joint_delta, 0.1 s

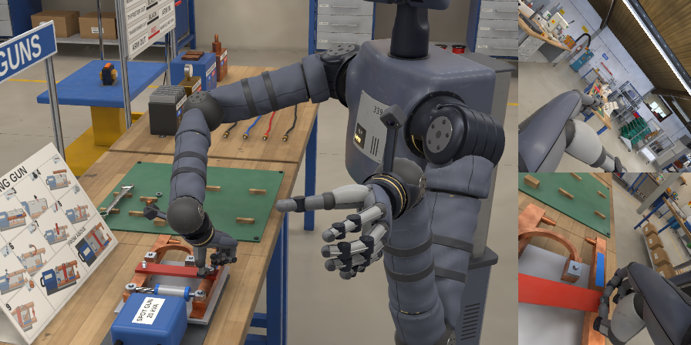R joints 75 19 -105 86 94 -102 -151, 419 -126 55, 0 0 -100, -75 -66 0, 5, tips 18 32 106, 18 60 108, 6 44 72, -10 40 64, -21 39 58. L joints 20 21 31 141 -6 -74 94, 462 489 501, 100 7 4, 8 -99 -11, 96, tips 15 12 123, 21 -106 124, 4 -106 125, -13 -107 122, -28 -104 102. Torso joints 774. Base. Camera 737 1124 872, -30 -86 -41, -95 33 -1

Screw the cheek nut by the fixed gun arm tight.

R488526528466566536615495t501506497i501491496m500500497r500500497l501500498 L500500498501498499500500 B500500500
